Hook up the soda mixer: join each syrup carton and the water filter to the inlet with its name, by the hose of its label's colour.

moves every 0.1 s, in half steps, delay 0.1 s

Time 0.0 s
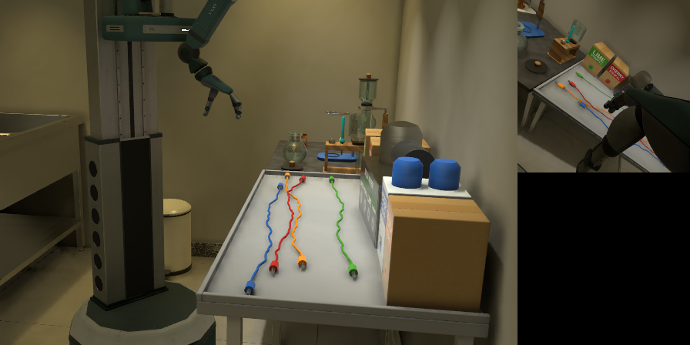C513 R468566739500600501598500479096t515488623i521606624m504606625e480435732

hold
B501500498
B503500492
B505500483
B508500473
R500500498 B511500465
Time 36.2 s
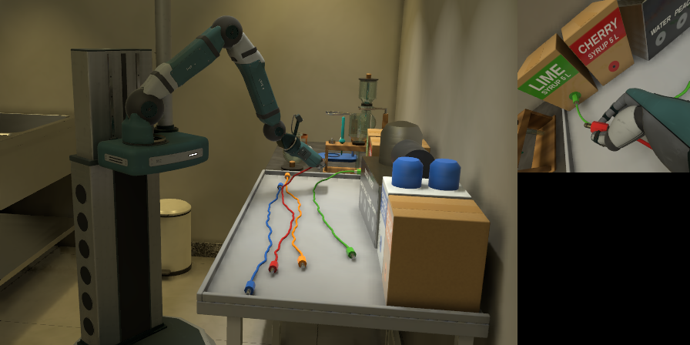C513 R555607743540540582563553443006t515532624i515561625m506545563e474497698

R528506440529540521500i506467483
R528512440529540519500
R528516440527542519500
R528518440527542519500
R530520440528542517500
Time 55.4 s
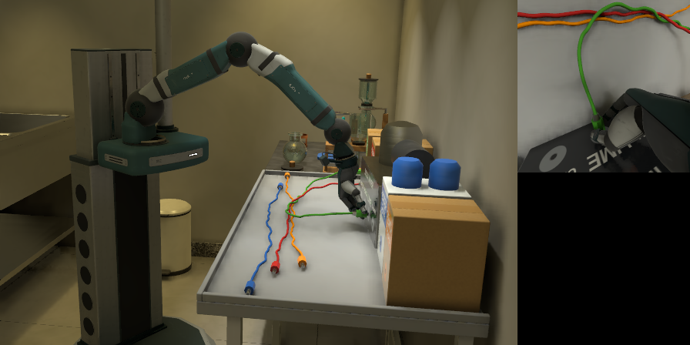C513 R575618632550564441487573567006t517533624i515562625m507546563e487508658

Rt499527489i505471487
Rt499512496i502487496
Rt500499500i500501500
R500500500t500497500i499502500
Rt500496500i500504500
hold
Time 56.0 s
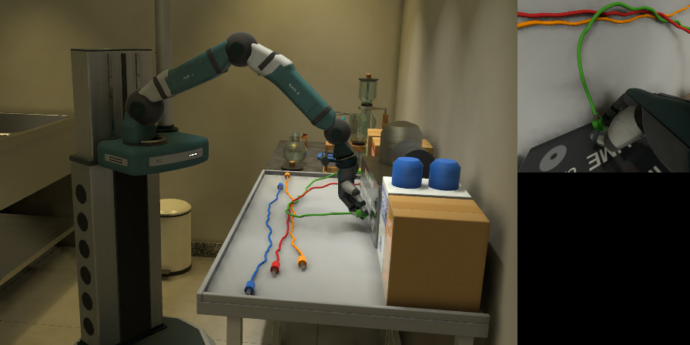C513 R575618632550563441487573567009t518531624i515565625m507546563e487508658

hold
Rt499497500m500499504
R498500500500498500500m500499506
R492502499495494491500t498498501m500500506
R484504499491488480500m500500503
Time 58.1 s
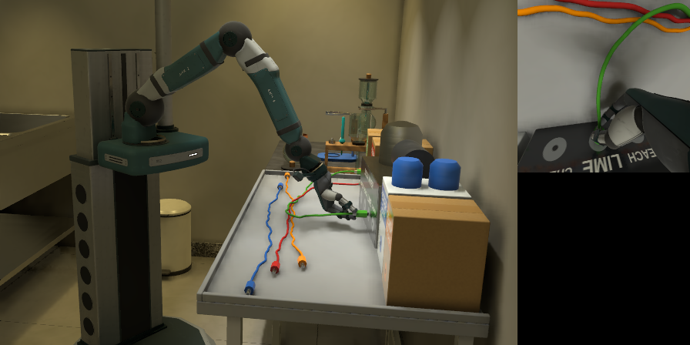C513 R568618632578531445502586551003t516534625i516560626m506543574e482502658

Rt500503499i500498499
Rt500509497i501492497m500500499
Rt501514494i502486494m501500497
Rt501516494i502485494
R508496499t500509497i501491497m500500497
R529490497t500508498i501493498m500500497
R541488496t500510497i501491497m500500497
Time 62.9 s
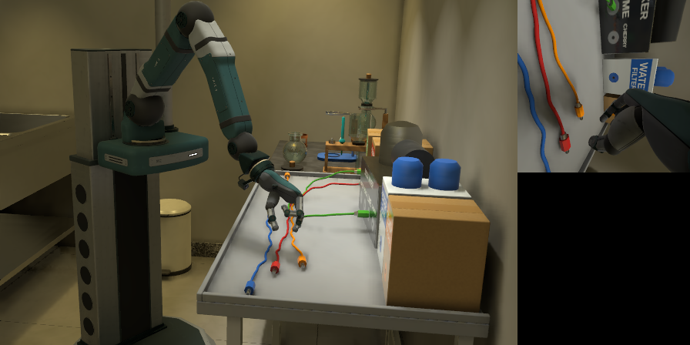C513 R518609569498572431600503501018t515523624i516570625m507544574e458491632

R481536467503514492500
R487524482503508494500
R495508493
hold
hold
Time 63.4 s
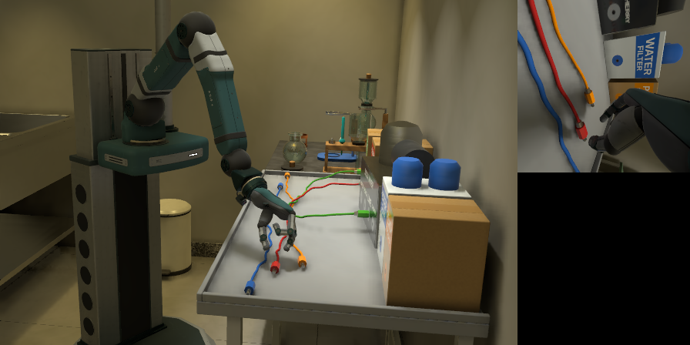C513 R514617562495575434599498490018t515523624i516570625m507544574e460497625

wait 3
R500500498
hold
R500500500500500500500
hold
hold
R499516492
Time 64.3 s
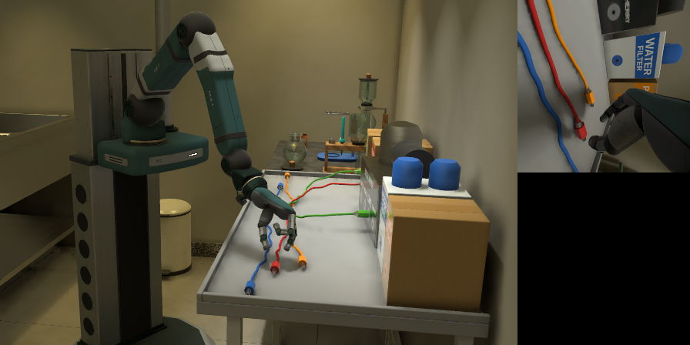C513 R514617562495575434599498490018t515523624i516570625m507544574e460497625

R498532486500500502500
R497540483500502502500
R497538483
R496534487
R498528489
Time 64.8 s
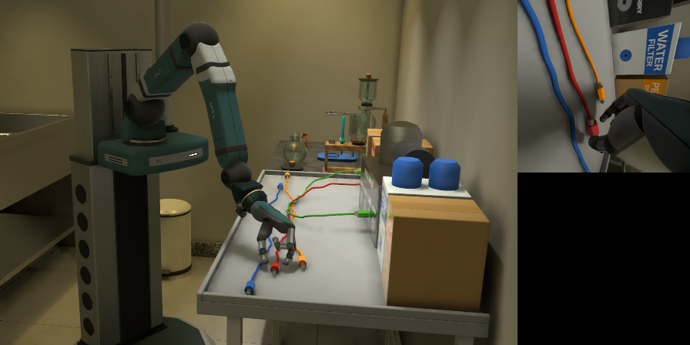C513 R513625558493575434599499489018t515523624i516570625m507544574e462503621

R499516494
R500504498500500500500
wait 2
Rt500505500i499497500
hold
Rt501505500i500496500
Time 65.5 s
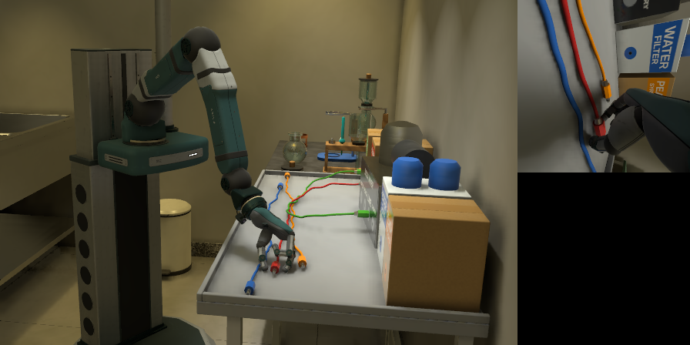C513 R513628557493575434599499488017t515524624i515569625m507544574e463506619

Rt500505500i500496500
Rt500504500i500496500
Rt500504500i500496500
Rt500502500i500496500
Rt501507498i501494498
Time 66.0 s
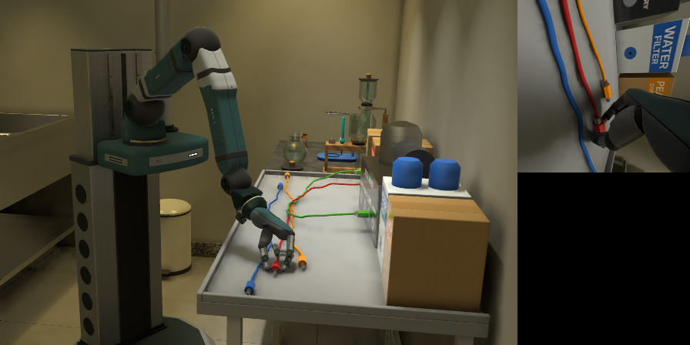C513 R513628557493575434599499488008t515531625i515564625m507544574e463506619

Rt502520493i503481493m500500498
Rt504532486i506471486m500500497
R500488500498498502500t504534484i506468484m500500497
R502464502497494506500m500500497
R512446514494486513500m500500497
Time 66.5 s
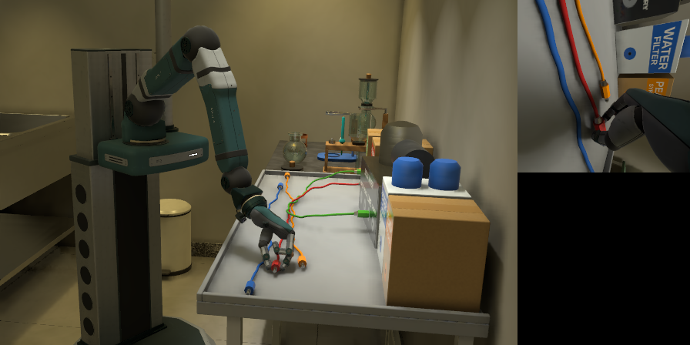C513 R513626557493574433599500489004t515534624i516562625m507544571e463505619

R529442535490472523500i506468484m500500497
R541446547485462530500m500500497
R546450552483458532500
R548458556483456532500m500500497
R547464558483456530500
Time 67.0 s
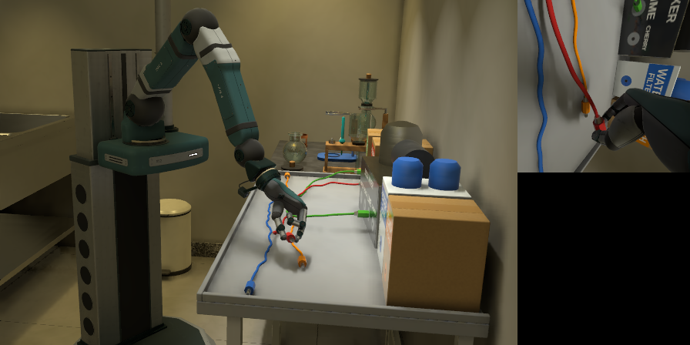C513 R522611567499564423596523518004t515534624i515562625m507544567e461494630

R547472560483456528500m500500497
R545480562483454528500
R545488562481454527500
R542496564482454525500m500501499
R542504566482454523500
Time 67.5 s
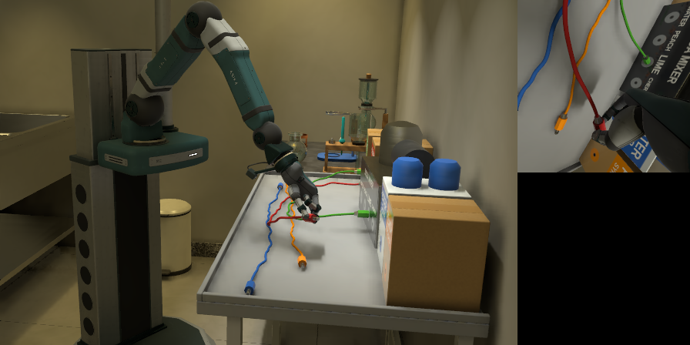C513 R535605583518552417571552548004t515534624i515562625m507544563e463490640

R542510568482454523500
R542516568482452523500
R542520568482452521500
R541524569482452521500
R544524568483452519500
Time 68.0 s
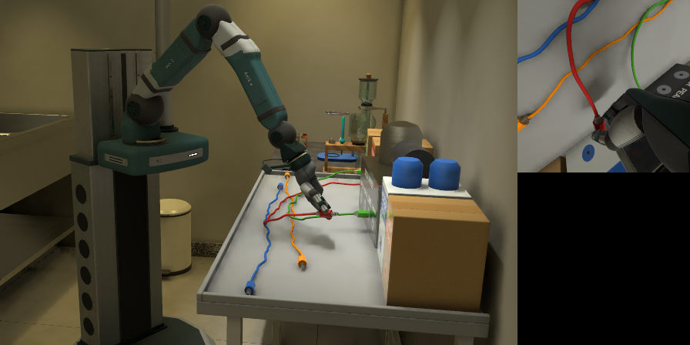C513 R547609601544545422533573560005t515534624i515562625m507545563e469491646

R548526554483456518500
R551530535486464514500
R550532518490474511500
R545528507493482507500
R532520501495490503500
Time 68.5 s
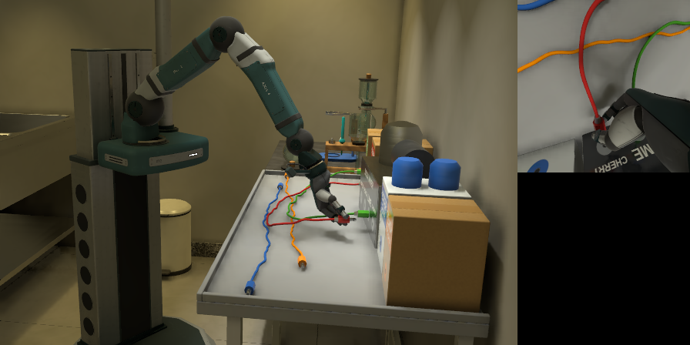C513 R561617611563543435501583556005t515534624i515562625m507545563e479500649

R514508500
R504500501
R500500502500500500500
hold
hold
R508498499502500502500
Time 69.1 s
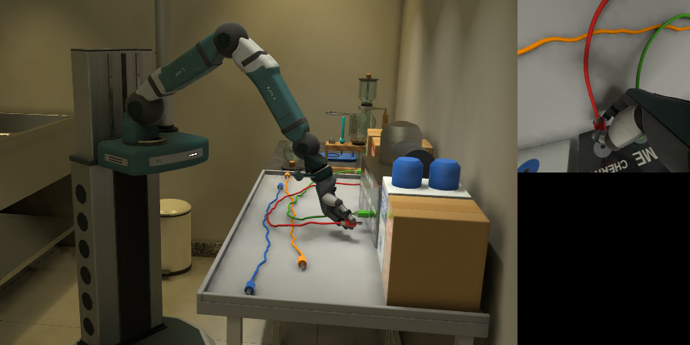C513 R564618611564543436500583555005t515534624i515562625m507545563e480502649

R516498499503500505500
R523498498503502507500
R521498497503502507500
R518498499
R516500499502500502500
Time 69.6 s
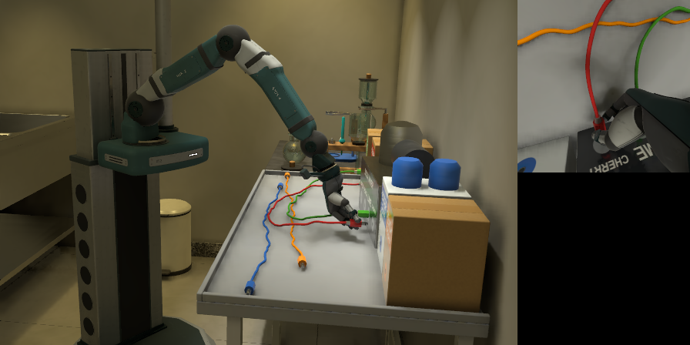C513 R568618611561547437496582557005t515534624i515562625m507545563e482505649

R516500499
R514500500
R508500499
hold
hold
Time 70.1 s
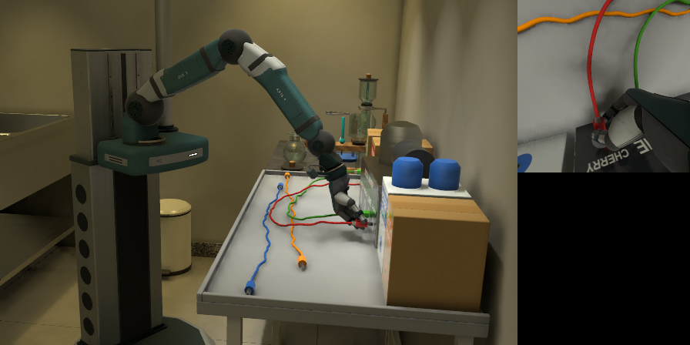C513 R571618611561548437496582558005t516534624i515562625m507545563e483507649

hold
R508498499
R516498499
R523496498502500500500
R525494498
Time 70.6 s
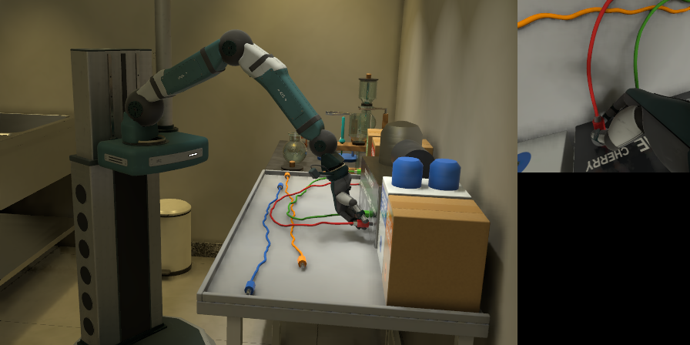C513 R573618610561548437496581558005t517534624i515562625m507545563e484507649

R517496497
R512498498
R506500499
R498500500
hold
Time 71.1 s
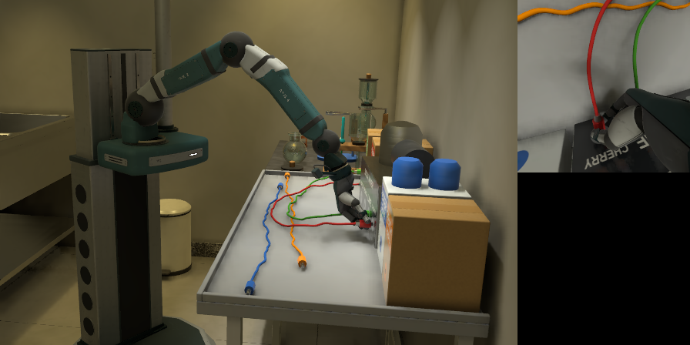C513 R574618611561548437496581558005t518534624i515563625m507545563e485508649

hold
R500500500500500500500t500525490i505474490
Rt500509497i502491497
Rt500499500i500501500
Rt500497500i500503500
Rt500496500i500504500
hold
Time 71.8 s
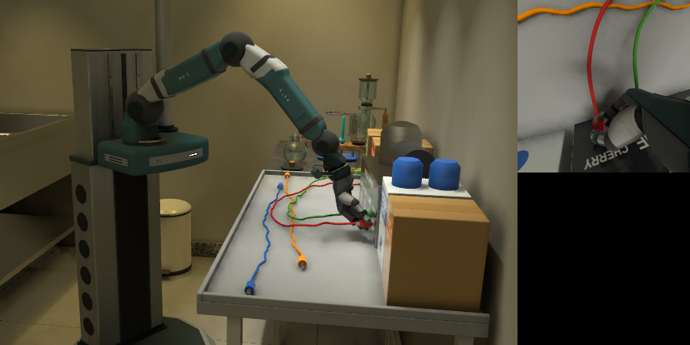C513 R574618611561548437496581558008t517531624i515565625m507545563e484508649

Rt500497500m500500501
Rt499497500i500499500m500499505
R496500499i500499500m500498507
R490500500495494495500t498498500i500500501m499498507
R482502501488488488500i500501500
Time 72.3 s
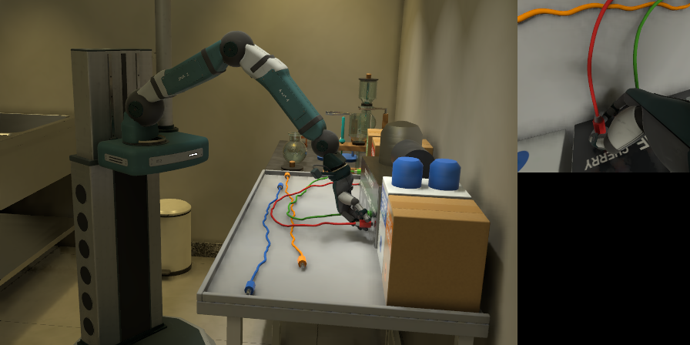C513 R573618611563546437496582557013t516527624i515567625m507543569e484507649

R474504500481482483500
R469506501479480482500m500500502
R471504501480484485500m500500502
R478504500484488487500
R488502500491494492500m500501502
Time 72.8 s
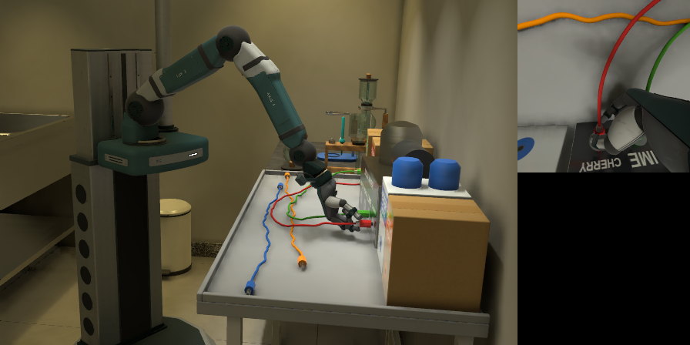C513 R567618611577526441501591542014t515526624i515568625m506542572e482504649

hold
R500500500
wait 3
Rt500504500i500496500
hold
Ri500496500
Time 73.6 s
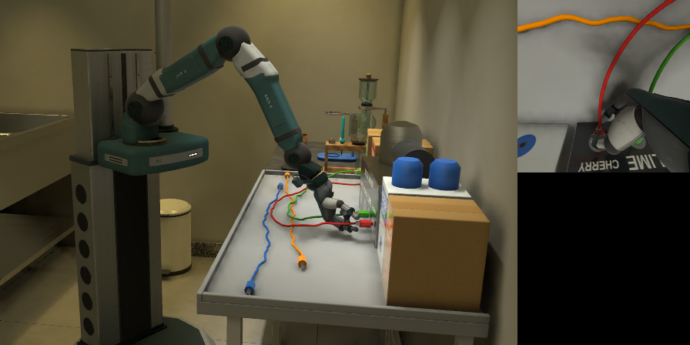C513 R566618611577524442502591541013t515527624i515568625m506543574e482504649

Rt500503500i500496500
Rt500503500i500496500
Ri500496500
Rt499503500i500496500
Rt499503500i500496500
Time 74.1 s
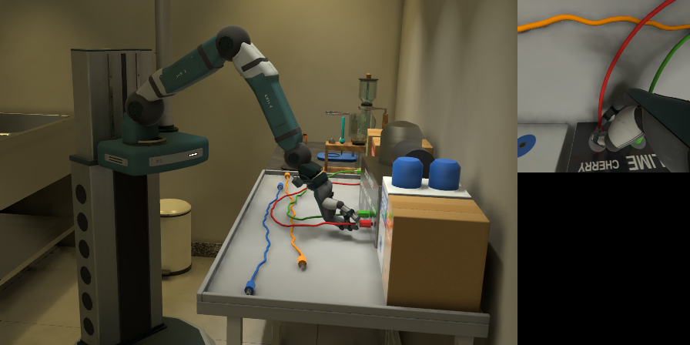C513 R566618611577524442502591541005t516532624i516561625m506543574e482504649

Rt500503500i501495500
Rt500503500i500501500
Rt500499500i500499499
Rt501506498i501492497m500500499
Rt502513496i503484495m500500497
Rt502518493i503480492
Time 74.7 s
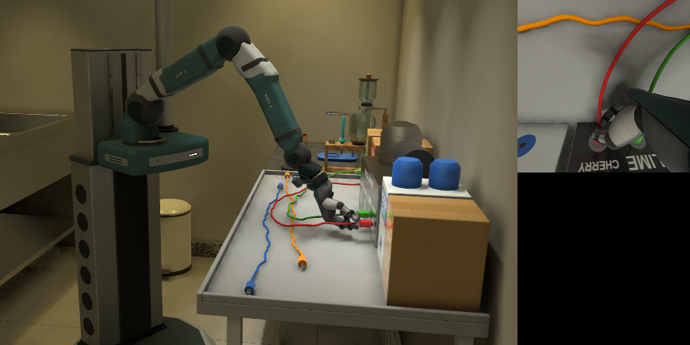C513 R566619611577524442502591541000t515535624i516558625m506543573e482504649

R512496498i503482493m500500497
R535490496i503482492m500500497
R545488497m500500497
R537494498500500498500m500500497
R525494498
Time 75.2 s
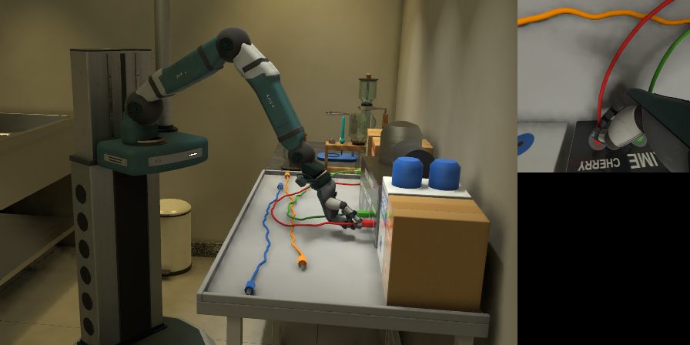C513 R568619611577526442500591542000t517536623i516556625m506544569e482506649

R512496498497498495500i503482493m500500497
R502498498
R498498500m500500497
R496500499
R496498497
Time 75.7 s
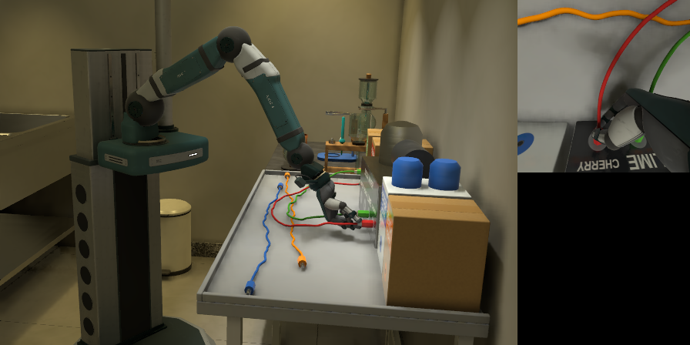C513 R568619611578525442501591541000t516536623i516556625m506544565e482505649

R498498500t501518494m500501498
R500498500500500500500
hold
hold
hold
R498500500
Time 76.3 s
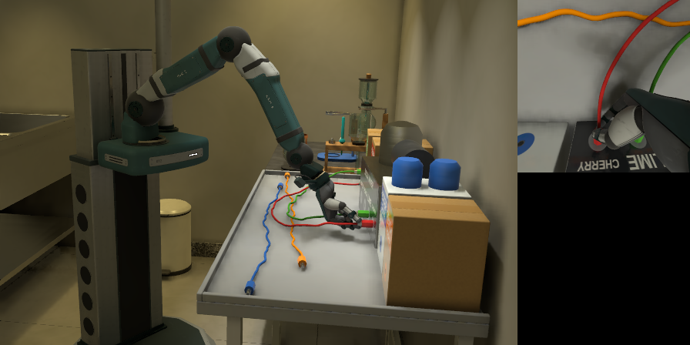C513 R568619611578525442501591540000t516536624i516556625m506545563e482505649

R493498503t501511496i502489495m500500502
R477492515t500498499i500502499m500500505
R459482528502500498500t499489500i499512500m500498508
R448450532509508495500t499485501i499515501m500499508
R449426524518520491500t500489501
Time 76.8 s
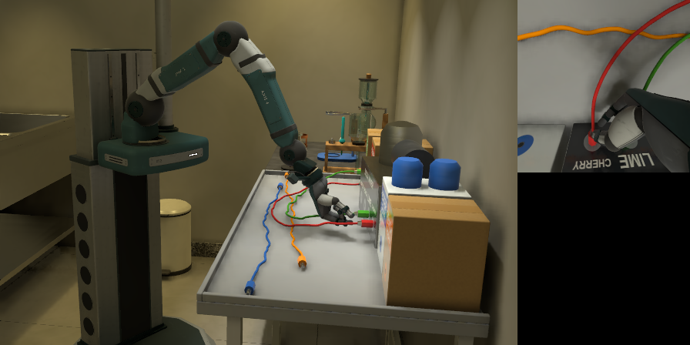C513 R562616615578525442503591542007t515531623i516562625m507543569e480501650

R456434499529536484500i500504501
R460456471536550479500i500501500m500500502
R465482452538556478500
R468496444538556476500
R471502441539558474500
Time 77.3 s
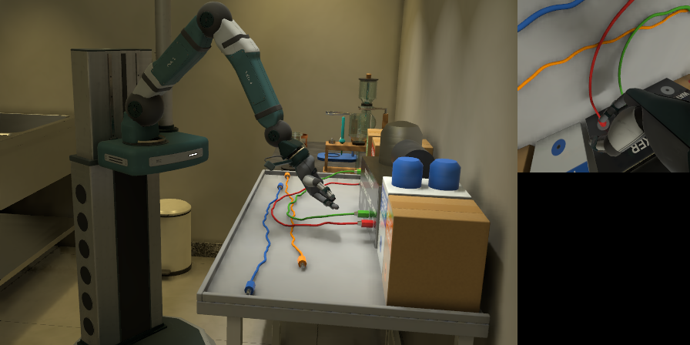C513 R549604608552535422542569559018t515523624i515570625m507543574e468489651

R471504439539558474500
R469504438539556474500
R469502438537556472500
R469504438537556470500
R468504436537554470500
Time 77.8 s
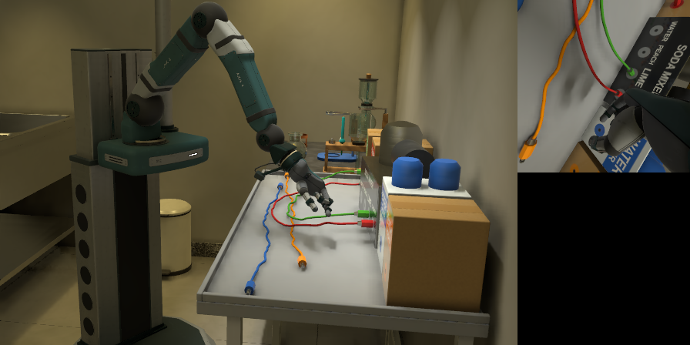C513 R541605593524553418580537547018t515523624i515570625m507543574e466490645

R466508434535554469500
R466514434533552469500
R469528438526544474500
R472536447519534481500
R476540458512522488500
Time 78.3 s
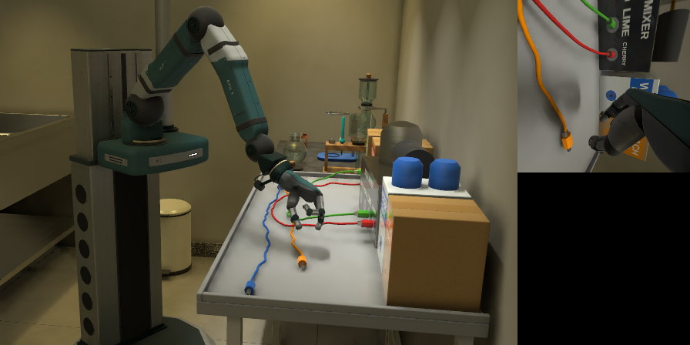C513 R532611577505572431599503511018t515523624i515570625m507543574e464493636

R481536469506514491500
R489522482503508496500
hold
R498500500500500500500
hold
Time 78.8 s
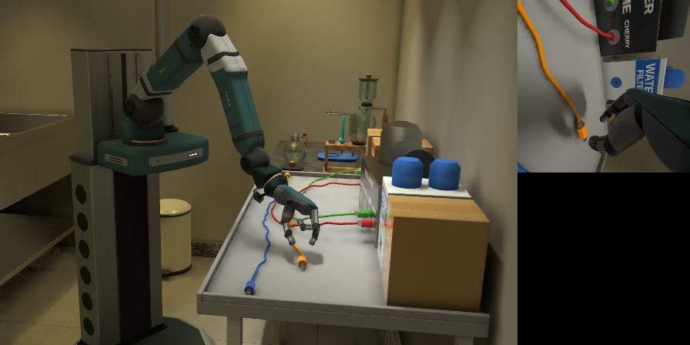C513 R529617572503575434600498502018t515523624i515570625m507543574e466498630

R500502498
R502514490
R501530482500502502500
R501538480
R499538482
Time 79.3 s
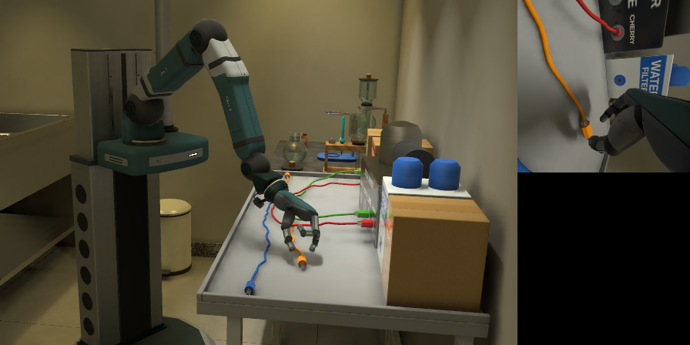C513 R529621569502575434600499501018t515523624i515570625m507543574e467501628

R498532486500502500500
R500526490
R501516496
hold
R500500500
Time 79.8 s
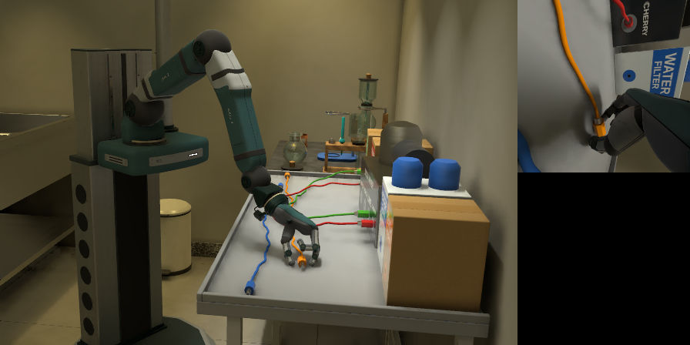C513 R529628566501575434600499500018t515523624i515570625m507543574e470508624

hold
Rt500504500i500496500
hold
Ri500496500
Rt500503500i500496500
Rt500503500i500496500
Ri500495500
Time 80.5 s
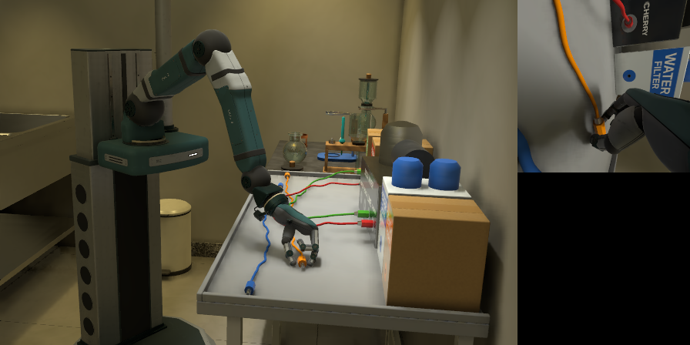C513 R529628566501575434600499500012t515527624i516566625m507543574e470508624

Rt500503500i500495500
Rt500503500i500497500
Rt501505499i501494498
Rt502519494i503481492m500500497
Rt504531487i506470485
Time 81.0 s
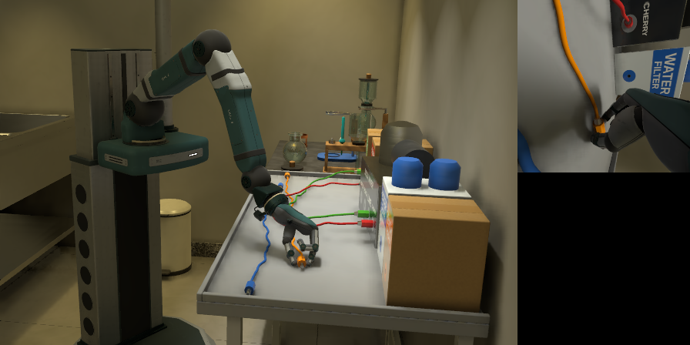C513 R529628566501575434600499500008t515530624i516561625m507543574e470508624

Rt504534485i506469484m500500497
R500496500i506469484m500500497
R500478500495496503500m500500497
R502460498492490509500t503527489i504474488m500500497
R508462489485482518500t503519493i503481492m500500497
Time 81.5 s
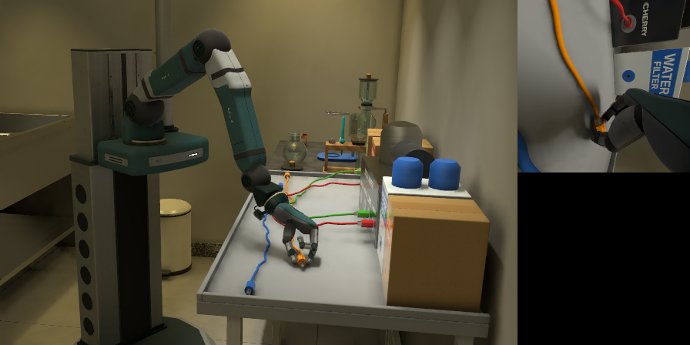C513 R529626566501574433600500501005t515532624i516560625m507544569e469506625

R514474476479474527500t502514496i501485495m500500497
R519488469475470532500t503514496m500500497
R517494468475468532500i501485495m500500497
R517496470475468532500t503519494i503482493
R517496468475466532500t502518494i503483494m500501498
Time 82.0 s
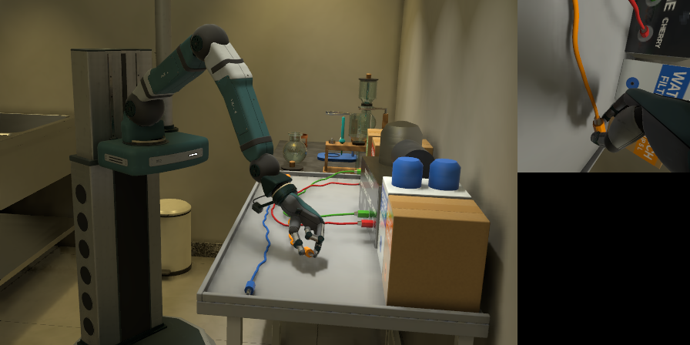C513 R533619559503558419593529524007t516530624i516560625m507544564e469505625

R518498466475466532500t501515495i502485495
R518498466475466530500
R517496468477466531500
R518496466476464533500
R516496466476464533500
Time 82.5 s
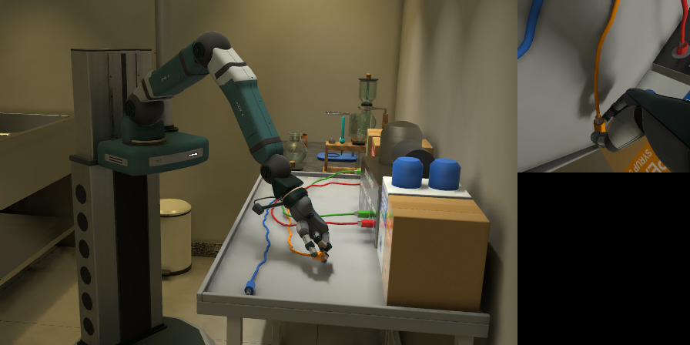C513 R538618551514542411572558539007t516531624i515561625m507545563e470509623

R516496464477464531500i503484494
R516494464477464531500
R516496464477464531500
R518496464477462529500
R522498467479462529500
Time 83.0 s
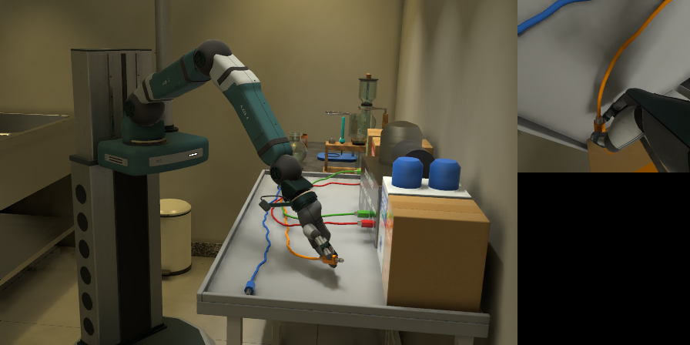C513 R543616541534530411537583542007t516531624i516561625m507545563e471514620

R533502471482466525500
R540508476487470520500
R543512485490476515500
R538510492492482509500
R523506498
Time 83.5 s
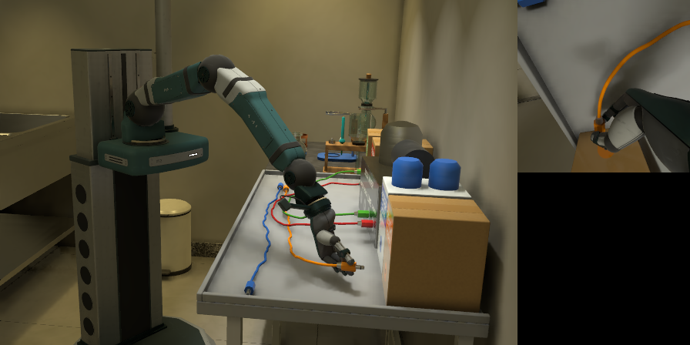C513 R553618535553526420506594535007t516531624i516561625m507545563e474524617

hold
R502500500500500500500
hold
R500500500
hold
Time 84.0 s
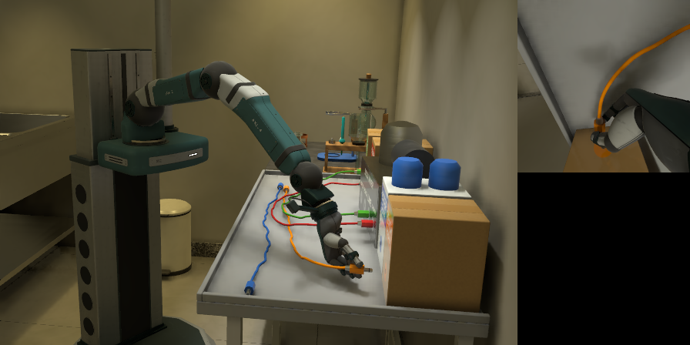C513 R556619534556526421503594533007t516531624i516561625m507545563e475527617

hold
hold
R509500497495494503500
R517502497491488505500
R521504495491486505500
R521504495491488505500
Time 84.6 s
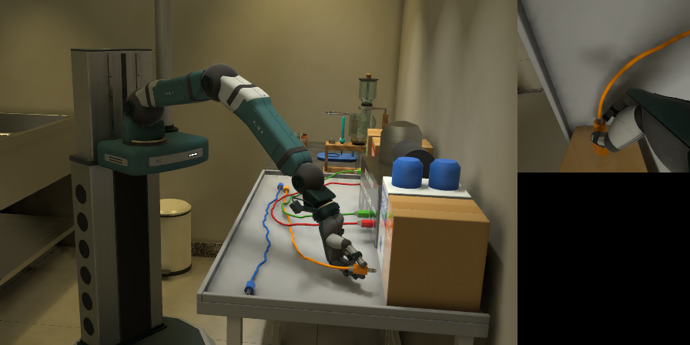C513 R559619534560524424499595530007t516531624i516561625m507545563e476528617

R519500497495492503500
R516498499
R514500498
R514500498
hold
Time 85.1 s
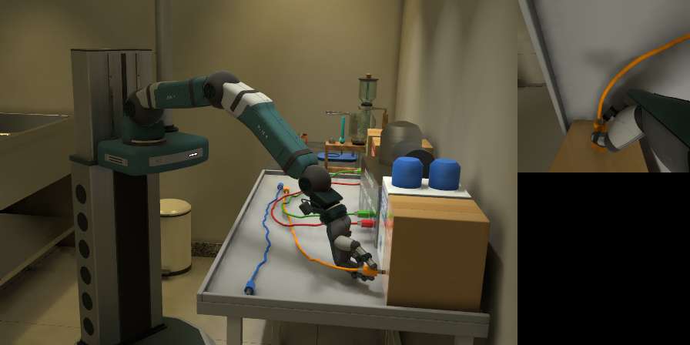C513 R563619533563523426496596527007t516531624i516561625m507545563e477533617

R504500501500500500500
R502500500
Rt500516495i503483494
Rt500520493i503479492
R504500499t500521493i503478491
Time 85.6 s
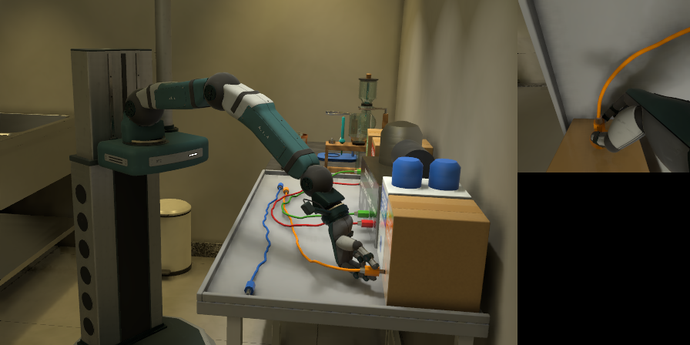C513 R564619533563523426497596527006t516531624i516560625m507545563e478534617

R512498498502500498500t500516495i502483494
R518496499t501520493i504480492
R523494498502500498500t501523492i505476490
R521494497t501526490i505473488
R514496500t502529488i506470485
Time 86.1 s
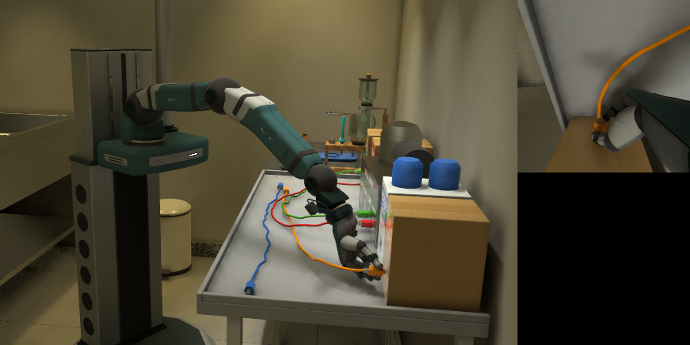C513 R566619533562525426497596529006t516532624i515561625m507545563e478537617

R510498502t502532486i507467483
R506498501
R502498500
hold
hold
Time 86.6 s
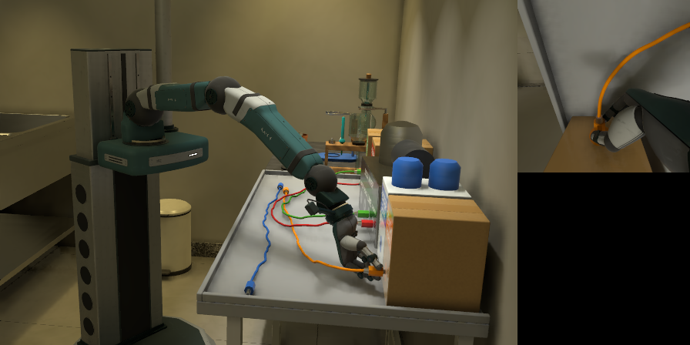C513 R566619533562524426497596529005t516532624i516560625m507545563e478536617

R502500500t501526489i505473487
Rt500510497i502489497
R504498501500500500500t500499500i500501500
Rt500497500i499503500
Rt500495500i500504500
Rt499495500i500505499m500500502
Ri500505500m500499507
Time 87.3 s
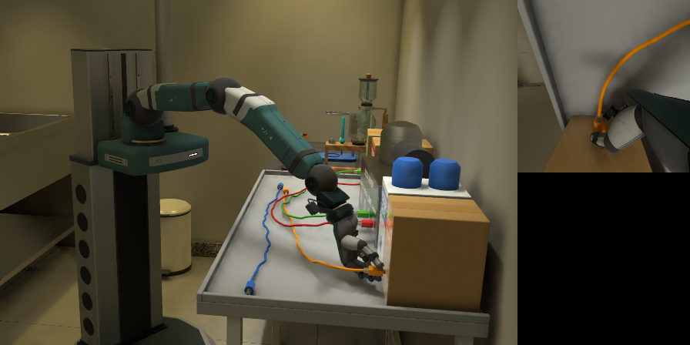C513 R567619533563524426497596529012t517528624i516565626m507545563e479537617

R498502500t499499501i499502500m499499509
Rm499499507
R486502502496500497500m500500505
R471500505493502493500m500500502
R465498506493502493500m500500502
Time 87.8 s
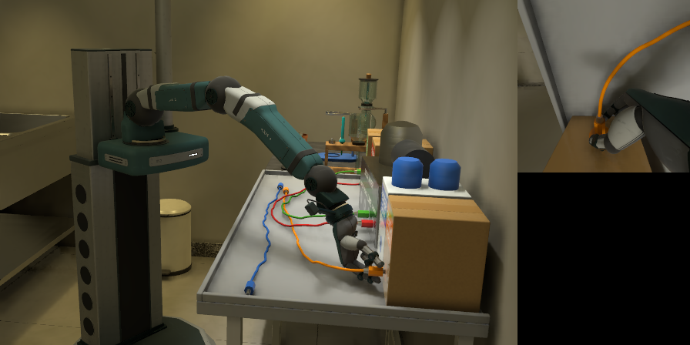C513 R566619533563523426498596528015t516526625i515568625m506543572e478535617

R468500507495502493500
R479500505497502495500
hold
hold
hold
